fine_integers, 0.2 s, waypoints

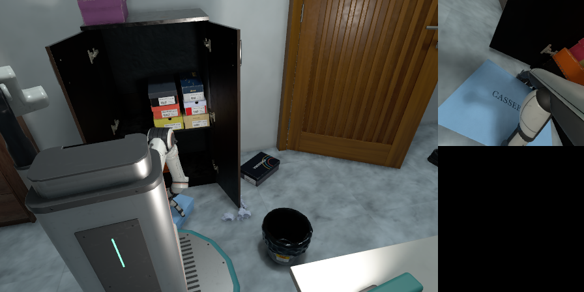R 581 -68 78, -5 -6 -100, 65 76 -8, 136, tips 16 -36 163, 31 169 163, 7 170 165, -17 170 160, -40 159 137. Base. Camera -599 -133 1315, 81 -19 -56, -26 -96 -5
58087,-6825,7783,-10759,-29174,1160,13630,1559,-3626,16256,3084,16942,16343,653,17014,16490,-1703,17037,16012,-3973,15877,13735,0,0,0

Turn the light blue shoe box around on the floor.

57529,-6849,7161,-12985,-28310,614,13596,2529,-1829,16957,2924,15090,17079,591,15804,16780,-1764,16267,16319,-3979,15872,13740,14,-8,0
